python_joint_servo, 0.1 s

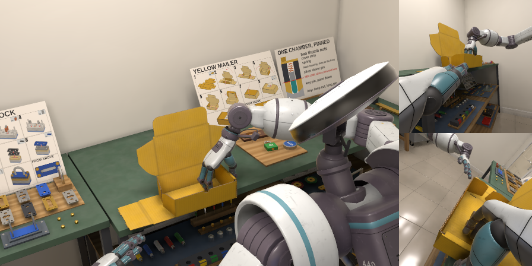R joints 108 38 -76 99 96 -70 -30, 710 -28 909, -2 -12 -99, 5 99 -12, 56, tips 21 20 153, 30 97 155, 6 97 154. L joints 25 47 11 98 121 -78 -48, 549 375 798, -12 -70 -70, -62 61 -50, 36, tips 72 -128 92, 38 -177 119, 6 -190 126. Torso joints 379. Base. Camera -561 690 1849, 80 -40 -45, -47 -88 -5
right.servo_j([1.883, 0.658, -1.332, 1.719, 1.667, -1.229, -0.519])
right.gripper.move(0.056)
right.move_thumb(0.021, 0.020, 0.153)
right.move_index(0.030, 0.097, 0.155)
right.move_middle(0.006, 0.097, 0.154)
left.servo_j([0.433, 0.826, 0.188, 1.702, 2.111, -1.355, -0.839])
left.gripper.move(0.036)
left.move_thumb(0.072, -0.128, 0.092)
left.move_index(0.038, -0.177, 0.119)
left.move_middle(0.006, -0.190, 0.126)
torso.move(0.379)
base.move(0.000, 0.000, 0.000)

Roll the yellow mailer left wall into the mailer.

right.servo_j([1.872, 0.657, -1.333, 1.714, 1.661, -1.221, -0.526])
left.servo_j([0.521, 0.812, 0.128, 1.641, 2.093, -1.357, -0.841])
